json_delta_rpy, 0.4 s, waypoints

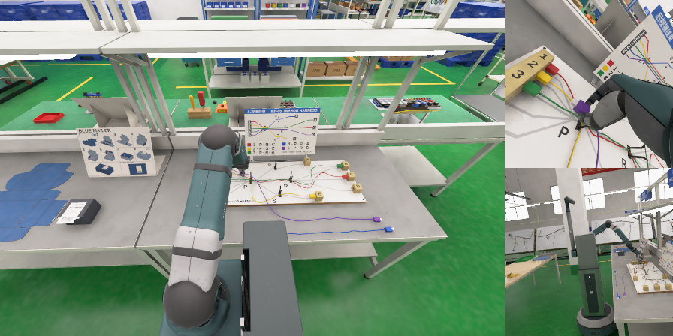R -32 -632 925, -3 0 -100, -12 -99 0, 6, tips 15 33 124, 16 63 125, 7 45 63. Base. Head -92 46. Camera -63 92 1709, -2 -70 -72, -100 3 0

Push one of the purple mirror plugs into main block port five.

{"arm": {"position": {"x": 6.6, "y": -0.6, "z": -38.7}, "rotation": {"roll": -0.5, "pitch": 0.1, "yaw": 0.4}, "grip": 0.00, "thumb": {"thumb_x": 4.2, "thumb_y": 34.8, "thumb_z": -17.4}, "index": {"index_x": 5.9, "index_y": -34.7, "index_z": -17.8}, "middle": {"middle_x": 0.0, "middle_y": 0.1, "middle_z": 0.0}}, "base": {"forward": 0.2, "left": 0.0, "turn_left": 0.0}, "head": {"pan": 0.1, "tilt": 0.0}}
